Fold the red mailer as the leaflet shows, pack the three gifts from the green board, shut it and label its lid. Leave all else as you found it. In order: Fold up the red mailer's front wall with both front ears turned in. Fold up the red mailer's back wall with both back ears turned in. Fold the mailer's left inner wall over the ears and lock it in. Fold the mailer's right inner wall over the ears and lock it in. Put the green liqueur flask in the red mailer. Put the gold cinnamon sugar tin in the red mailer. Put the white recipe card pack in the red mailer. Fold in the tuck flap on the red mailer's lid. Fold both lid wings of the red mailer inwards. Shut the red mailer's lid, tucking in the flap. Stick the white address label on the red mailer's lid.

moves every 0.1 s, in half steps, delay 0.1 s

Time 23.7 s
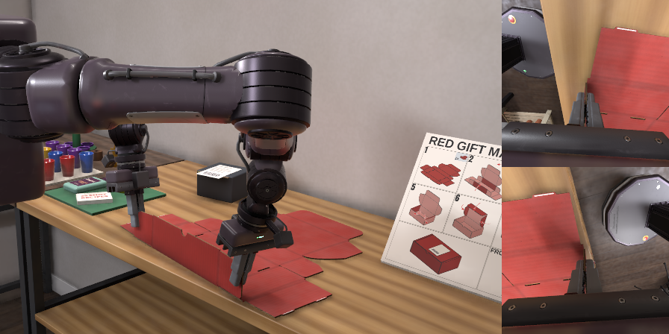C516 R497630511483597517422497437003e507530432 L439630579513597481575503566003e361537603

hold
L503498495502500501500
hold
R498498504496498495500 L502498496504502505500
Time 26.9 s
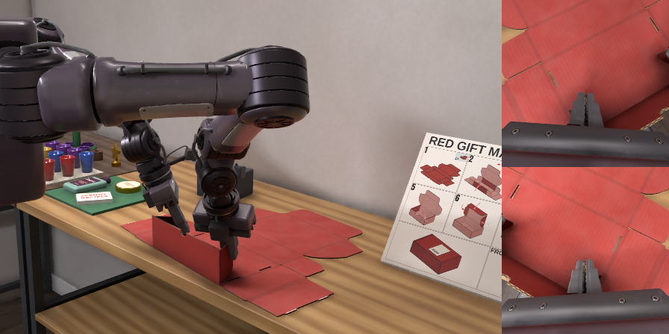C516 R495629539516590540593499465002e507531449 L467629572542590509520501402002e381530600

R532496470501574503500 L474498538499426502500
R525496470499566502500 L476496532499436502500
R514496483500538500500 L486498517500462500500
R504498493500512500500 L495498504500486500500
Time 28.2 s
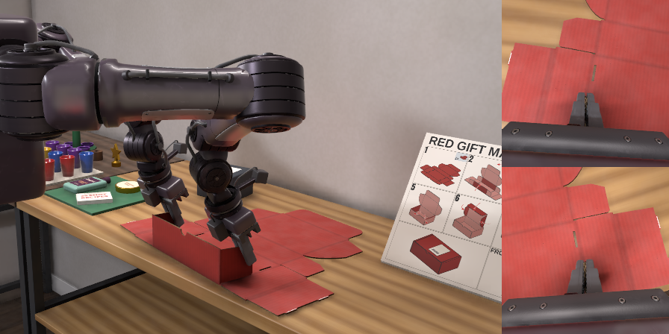C516 R503629533535591524556500417010e506533455 L462629581529591530572500431002e386532598

hold
hold
R501492498500500500517 L501494503500500500518
R519464506498498504500e499474497 L510464519496502503500
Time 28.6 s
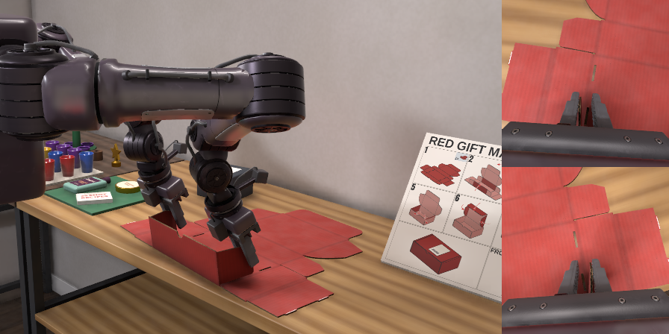C516 R503629533535591524556500417027e506533455 L462629581529591530572500431026e386532598

R542438516494492511529e499460493 L520438538492508507531
R562456520484482521500e498476504 L526458557483516518500
R573492521477474530500e493490533 L529492568473522529500e530482487
R574514522477474533519e486494563 L532512567470524529518e556490476
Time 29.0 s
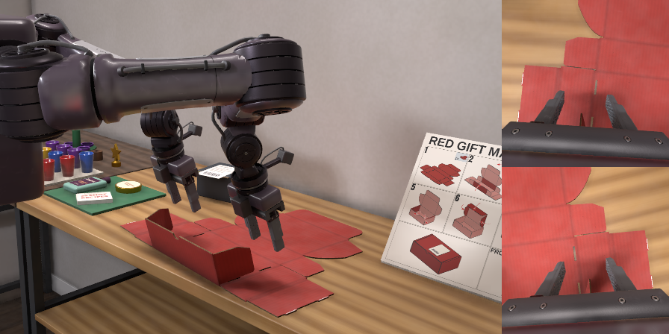C516 R514620536522596519564500423063e506527454 L467620591522596519566500425064e385528598

R561518522483478527500e480498574 L528518556477520522500e564498471
R548520517487484520500e477512576 L520524543482516515500e566514467
R542522511489486517500e468526587 L517524536485514515500e572526460
R536528513491488513500 L516528534487512511500
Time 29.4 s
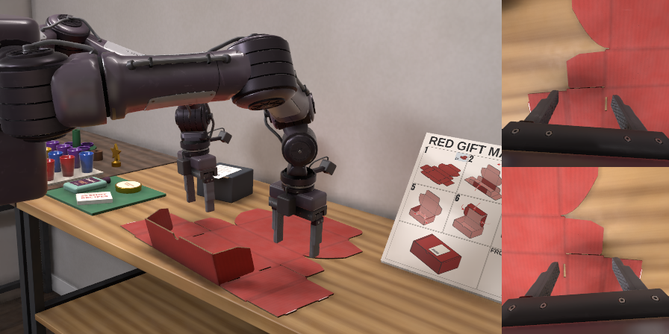C516 R526624541502600508574504433082e503527468 L473625602509600501556496417082e397527593

R529546518496492507500 L521546525493506505500
R518558517 L518558517
R508548507 L508546507
R501528498 L500526500
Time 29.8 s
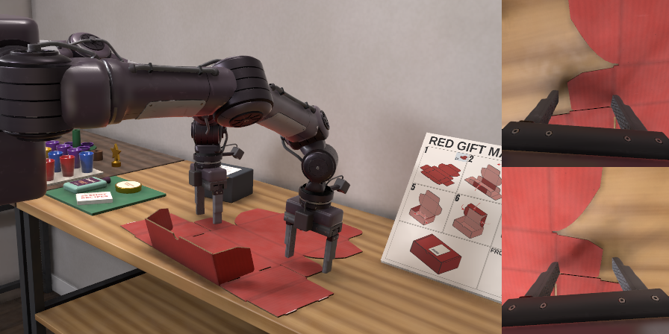C516 R533636545494600504578507437082e495537484 L478636609503600494551493414082e410536583

L495510497
hold
hold
R485506503 L503506486
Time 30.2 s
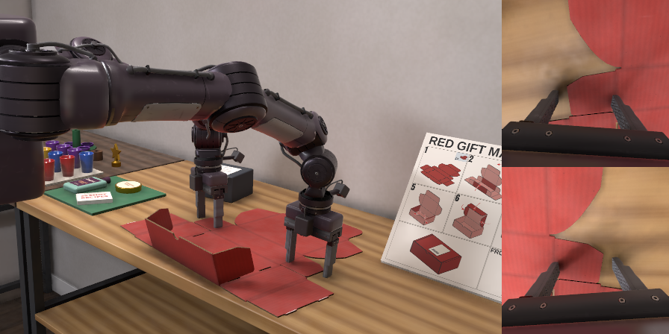C516 R533637545496600504578506438082e493539486 L478637609503600495551494414082e412539582

R474506513 L512506474
R470504518 L516504470
R474504515 L514504474
R483504507507502499500 L505504482499502493500
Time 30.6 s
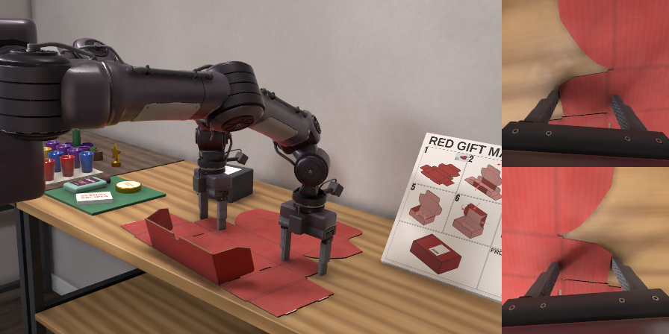C516 R531637547497600503578504437083e492539487 L480637606502600496552496415083e414539580

R485504506512500495500 L504504484502502488500
R485502506522500489500 L506502485508500477500
R485500508530504482500 L506500485513496468500
R489498512534516480500 L511500488516486463500
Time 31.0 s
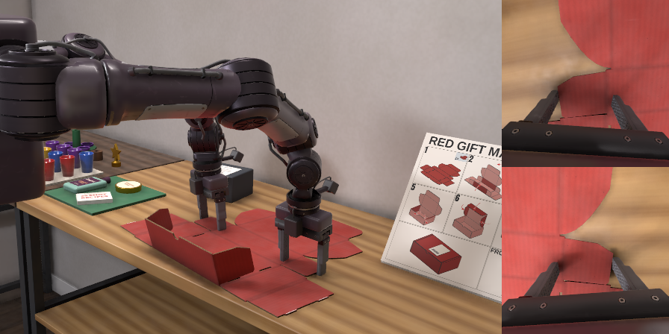C516 R530637548506599513577503436083e498537478 L480637606513599504552497415084e407537586

R491496516532528483500 L515498490515474465500
R497494519528540495500 L519494494502460471500
R503490520526546512500 L519490499483452477500
R501486514524532531500 L515488497466468479500
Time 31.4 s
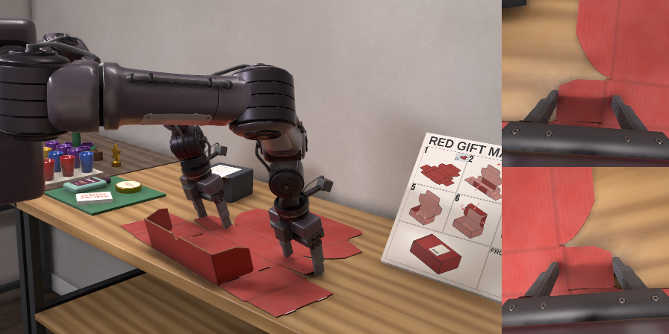C516 R532636549522593528560509420084e504538464 L482636607530594518570491429084e394537595

R495484509525510546500 L509484491451490480500
R488482505521488553500 L503484486443512487500
R486480501516472554491 L500482484443528492491
R483472502512464545500 L501472482453536495500
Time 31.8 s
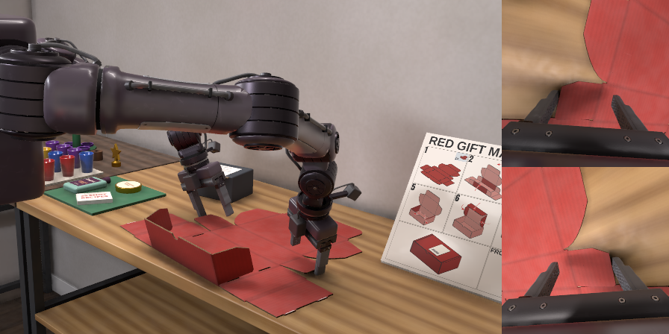C516 R533633549493592539549537421083e505541459 L482633608537592487571463440083e388540597

R483462502509464530473 L501462482469536494473
R485464508508476518500 L505464482482524495500
R488476509505490507472 L505478487490510497474
R490490506 L505490491496502498500
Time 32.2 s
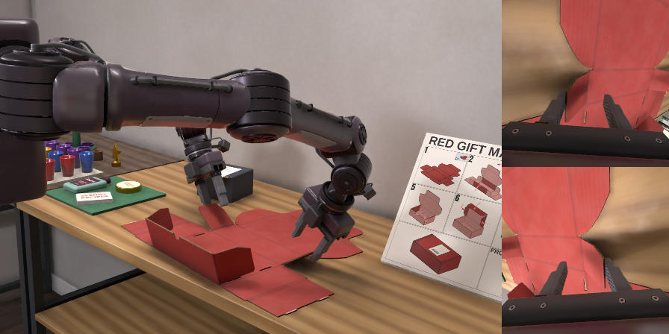C516 R531627550467586539556552435050e502540469 L483627606534586461556449435050e396539593

R493496505498500499479 L505496491502500501479
R495500504495500497500 L503500495504500505500
R496502503491498495483 L502504496507500508484
R495506497487496500500 L497506496504504514500
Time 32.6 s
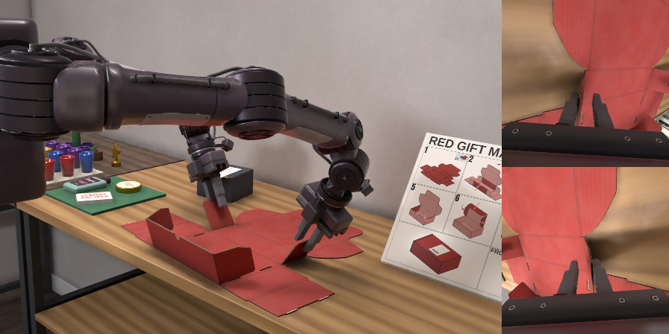C516 R530627552467587537557549434015e501539472 L484627605532587462557451434015e399539592

R496506495484494505492 L495504497498508517492
R496500498489494503500 L497498496499506511500
L497498496
R493502492
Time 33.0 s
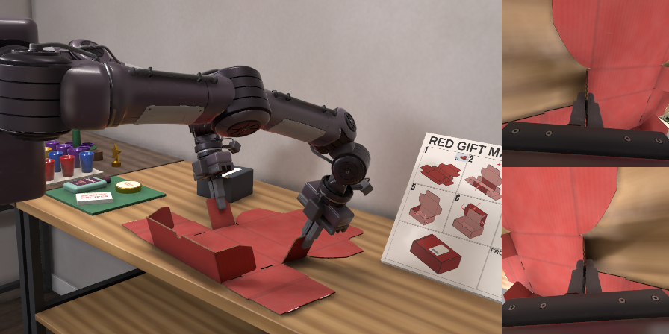C516 R531627553465589528558545432002e494541484 L485627605523589461559456432002e410540584

hold
hold
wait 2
L491500495
L488500493
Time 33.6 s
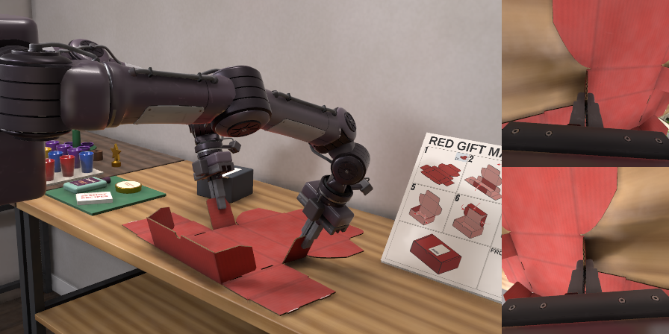C516 R531627552465589529558545432002e495541484 L485627605523589462559456432002e409540584

L486498492
L488498493499502502500
hold
hold
